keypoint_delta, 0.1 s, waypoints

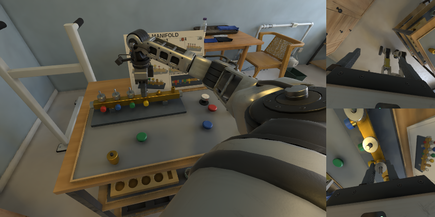R -83 363 494, 0 100 0, -6 0 100, 31. L -425 197 -60, 0 100 0, 69 0 73, 110. Base. Head -47 43. Camera 1270, 0 69 73, 100 0 0

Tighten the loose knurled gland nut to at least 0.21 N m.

R501499500500500487500500513 L500500500 E502500
